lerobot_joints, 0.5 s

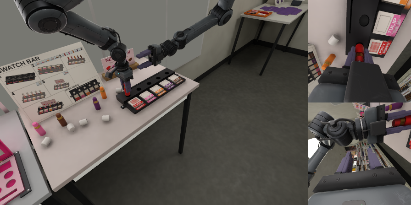R joints 16 22 -80 95 -10 17 -73, 220 198 235, -1 100 0, 0 0 -100, 46. L joints 48 56 -100 110 -52 -35 43, 277 265 80, 0 -1 -100, -100 1 0, 26. Torso joints 669. Base. Camera -345 612 598, 56 -49 -67, -68 -73 -4
{"right_j1.pos": 16.2, "right_j2.pos": 21.6, "right_j3.pos": -79.8, "right_j4.pos": 94.6, "right_j5.pos": -10.3, "right_j6.pos": 17.2, "right_j7.pos": -73.0, "right_grip.pos": 49, "left_j1.pos": 48.1, "left_j2.pos": 55.6, "left_j3.pos": -99.6, "left_j4.pos": 109.5, "left_j5.pos": -51.7, "left_j6.pos": -35.1, "left_j7.pos": 42.6, "left_grip.pos": 28, "t1.pos": 669.2, "forward.pos": 0.0, "left.pos": 0.0, "turn_left.pos": 0.0}

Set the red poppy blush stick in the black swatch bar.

{"right_j1.pos": 16.2, "right_j2.pos": 21.6, "right_j3.pos": -79.8, "right_j4.pos": 94.6, "right_j5.pos": -10.3, "right_j6.pos": 17.2, "right_j7.pos": -73.0, "right_grip.pos": 49, "left_j1.pos": 46.0, "left_j2.pos": 53.1, "left_j3.pos": -100.2, "left_j4.pos": 104.9, "left_j5.pos": -48.3, "left_j6.pos": -35.1, "left_j7.pos": 39.8, "left_grip.pos": 0, "t1.pos": 669.2, "forward.pos": -0.1, "left.pos": 0.0, "turn_left.pos": 0.0}
